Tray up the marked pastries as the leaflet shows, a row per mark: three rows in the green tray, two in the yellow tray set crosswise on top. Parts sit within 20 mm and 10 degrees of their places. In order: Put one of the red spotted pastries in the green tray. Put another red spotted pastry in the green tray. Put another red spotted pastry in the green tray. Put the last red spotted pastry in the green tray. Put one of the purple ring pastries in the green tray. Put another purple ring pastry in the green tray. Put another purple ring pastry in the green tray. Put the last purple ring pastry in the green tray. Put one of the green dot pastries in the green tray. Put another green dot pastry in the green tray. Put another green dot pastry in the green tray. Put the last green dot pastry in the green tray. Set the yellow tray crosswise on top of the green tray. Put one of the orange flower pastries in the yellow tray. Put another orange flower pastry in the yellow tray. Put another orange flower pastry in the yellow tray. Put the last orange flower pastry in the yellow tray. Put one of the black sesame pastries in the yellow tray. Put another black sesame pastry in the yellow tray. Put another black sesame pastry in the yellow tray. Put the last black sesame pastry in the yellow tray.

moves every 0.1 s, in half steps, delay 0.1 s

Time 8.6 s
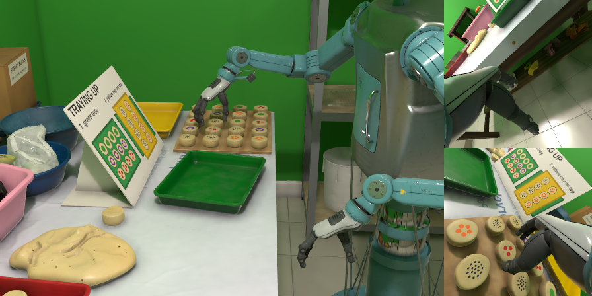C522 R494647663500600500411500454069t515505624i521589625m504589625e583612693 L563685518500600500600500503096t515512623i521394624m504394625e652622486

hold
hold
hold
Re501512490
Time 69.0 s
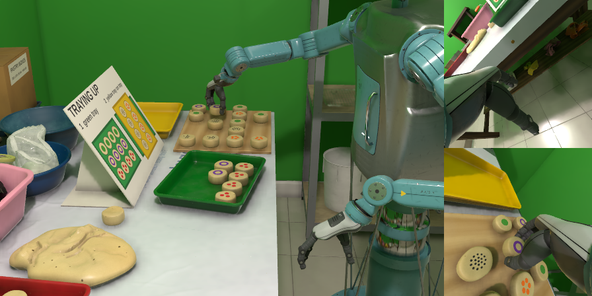C522 R497647697500600500440500580045t515515624i521575625m504576625e581594703 L563685518500600500600500503096t515512623i521394624m504394625e652622486

R497488398500470500500e481508487
R497500391500468500500
R495500391500466500500
R497500391499466497500t500509499i500494500m500497500
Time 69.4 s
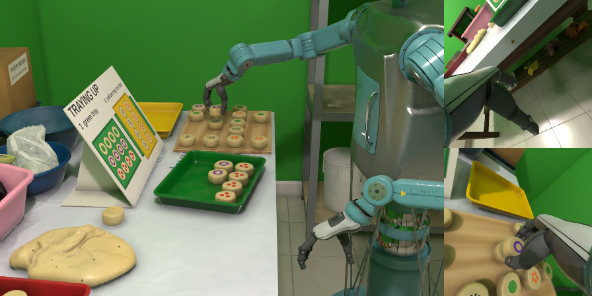C522 R496644673499600501422499562043t515516624i521574625m504575625e576597700 L563685518500600500600500503096t515512623i521394624m504394625e652622486

R497500391498464499500
R497500393500464500500
R497500393500464500500e467516466
R497500393498462499500
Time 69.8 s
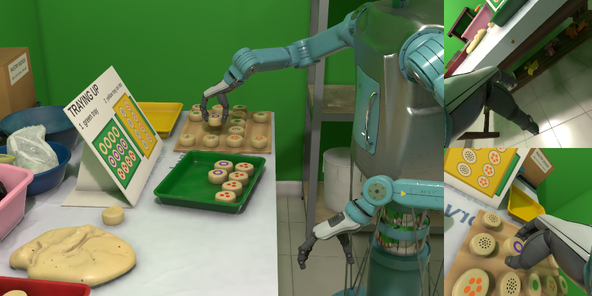C522 R496644652500600501410500543042t515517624i521574625m504574625e570602692 L563685518500600500600500503096t515512623i521394624m504394625e652622486

R498500396498462499500
R498500396500464500500
R496498395500464500500t501510499i500493499m500496499
R497498393500462500500
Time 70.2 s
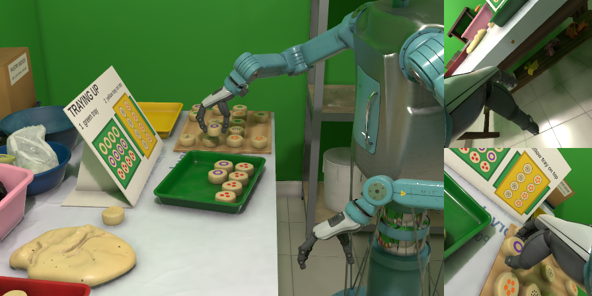C522 R495644629500600501401500516042t515517624i521573625m504574625e562606683 L563685518500600500600500503096t515512623i521394624m504394625e652622486

R498500394498462499500e464506450
R498500394497464501500e463502447
R497500393499464502500
R497500391500466500500
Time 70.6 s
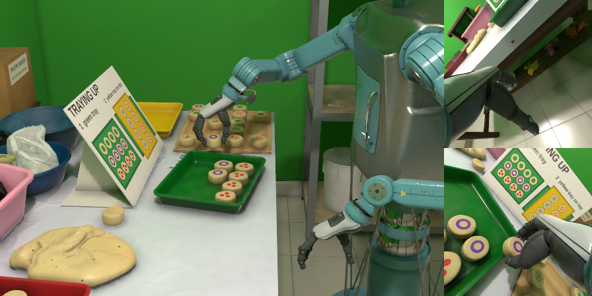C522 R494644603500600500401500485040t515518624i521573625m504573625e554607671 L563685518500600500600500503096t515512623i521394624m504394625e652622486

R497500391498466499500
R497502391498468499500
R496504395499470502500
R498506406499474502500e478492435
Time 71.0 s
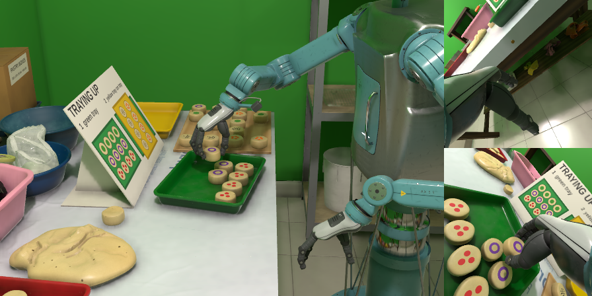C522 R494645580500600500407500462040t515518624i521572625m504573625e548607655 L563685518500600500600500503096t515512623i521394624m504394625e652622486

R499508422500480500500
R499510449498488499500
R500512470
R500508487
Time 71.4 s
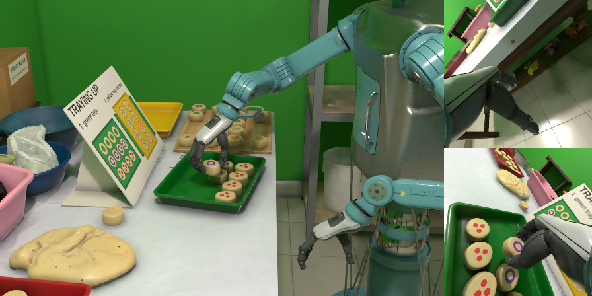C522 R494647568500600500412500453040t515518624i521572625m504573625e546606646 L563685518500600500600500503096t515512623i521394624m504394625e652622486

hold
hold
R500532500
R501562498
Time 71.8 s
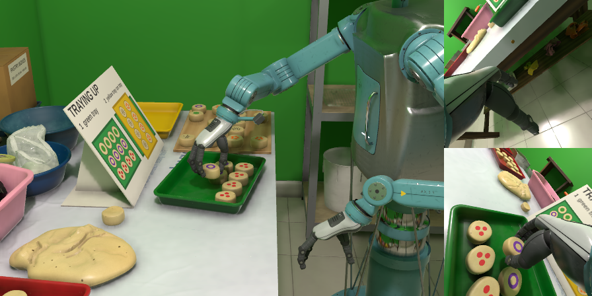C522 R493648567500600500412500453040t515518624i521572625m504573625e547607645 L563685518500600500600500503096t515512623i521394624m504394625e652622486

R503558499
R500534500
R500516500
hold
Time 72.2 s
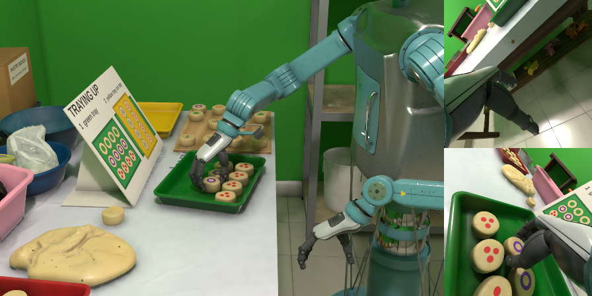C522 R494658567500600500412500453040t515518624i521572625m504573625e549611644 L563685518500600500600500503096t515512623i521394624m504394625e652622486

hold
hold
Rt500504500i500497500m500499500
Rt500499500i500499500m500499500
Ri500501500m500501500
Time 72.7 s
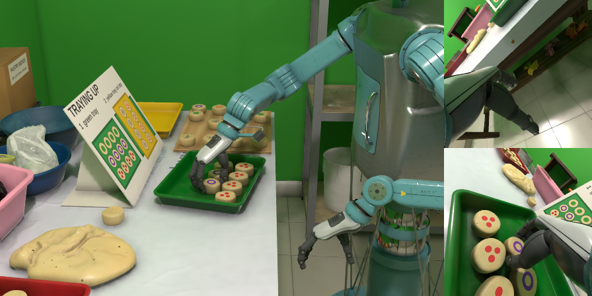C522 R494659567500600500412500453043t515516624i521574626m504574625e549611644 L563685518500600500600500503096t515512623i521394624m504394625e652622486

Rt500499500i500502500m500502500
Rt500499500i500503500m500503500
Rt500498500i500503500m500503500
Rt500492500i500509500m500508500
Rt500491500i500510500m500510500
Rt501494500
